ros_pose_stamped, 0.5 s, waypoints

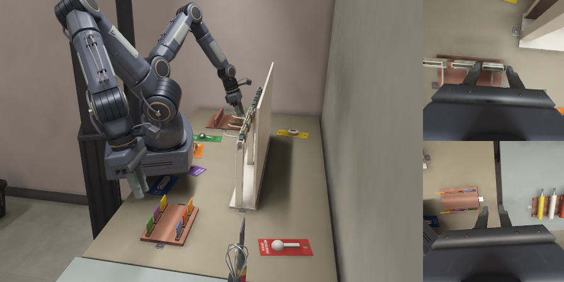R -27 -502 223, 23 -11 -97, -40 -91 0, 24. L 489 385 73, 31 -14 -94, -41 -91 0, 59. Base. Camera -27 -1351 717, 19 90 -40, 98 -21 0
right_pose: {position: {x: -0.0266, y: -0.5023, z: 0.2235}, orientation: {x: 0.970, y: -0.204, z: 0.127, w: 0.029}}
right_gripper: {position: 0.0238}
left_pose: {position: {x: 0.4888, y: 0.3851, z: 0.0727}, orientation: {x: 0.963, y: -0.207, z: 0.169, w: 0.038}}
left_gripper: {position: 0.0594}
base: {forward: 0.0000, left: 0.0000, turn_left: 0.000}

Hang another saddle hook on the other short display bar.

right_pose: {position: {x: -0.0267, y: -0.5026, z: 0.2233}, orientation: {x: 0.971, y: -0.203, z: 0.124, w: 0.028}}
left_pose: {position: {x: 0.4888, y: 0.3851, z: 0.0807}, orientation: {x: 0.963, y: -0.208, z: 0.168, w: 0.039}}
left_gripper: {position: 0.0304}
base: {forward: 0.0001, left: -0.0001, turn_left: 0.000}
